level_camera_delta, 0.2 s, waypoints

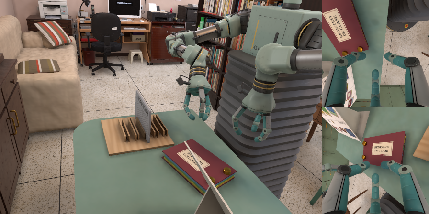R 168 410 746, 5 74 -67, -5 67 74, 31, tips 0 -23 146, 20 12 146, -20 12 147. L 315 398 635, 0 100 0, 63 0 77, 51, tips 0 33 147, 29 -17 147, -29 -17 146. Base. Camera 567, 3 46 89, 100 -7 0

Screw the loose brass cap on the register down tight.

done
